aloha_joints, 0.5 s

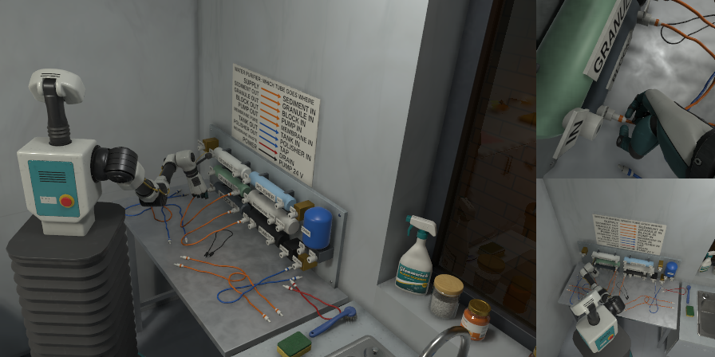R joints 41 7 58 -11 -89 155, 611 -378 885, 67 -4 -74, -67 -46 -59, 6, tips 17 32 107, 18 62 108, 7 43 74, -10 41 65, -21 39 60. Torso joints 397. Base. Camera -1438 -646 1970, 90 -2 -44, 0 -100 5
[0.707, 0.130, 1.014, -0.200, -1.547, 2.711, 0.06, 0.017, 0.032, 0.107, 0.018, 0.062, 0.108, 0.007, 0.043, 0.074, -0.010, 0.041, 0.065, -0.021, 0.039, 0.060, 0.397, 0.000, 0.000, 0.000]

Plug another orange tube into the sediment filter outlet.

[0.489, 0.132, 1.476, -0.313, -1.672, 2.400, 0.06, 0.018, 0.032, 0.107, 0.017, 0.062, 0.108, 0.007, 0.043, 0.074, -0.010, 0.040, 0.065, -0.021, 0.039, 0.060, 0.397, 0.000, 0.000, 0.000]
